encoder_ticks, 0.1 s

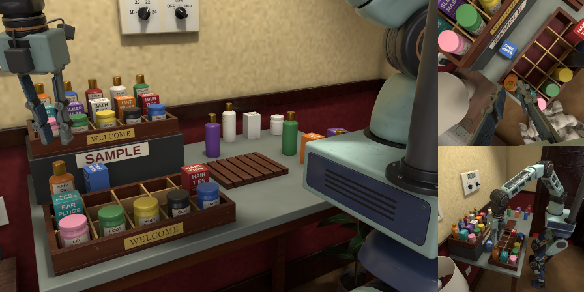R joints -54 46 5 67 -14 68 99, 408 493 997, 13 -9 -99, -59 -81 -1, 26. Torso joints 377. Base. Camera -311 536 1192, 83 -45 -33, -48 -88 -2
1438,2574,2109,2806,1888,2822,3174,26,377,0,0,2048

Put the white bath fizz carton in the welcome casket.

1471,2519,2110,2872,1888,2808,3130,26,377,0,0,2048
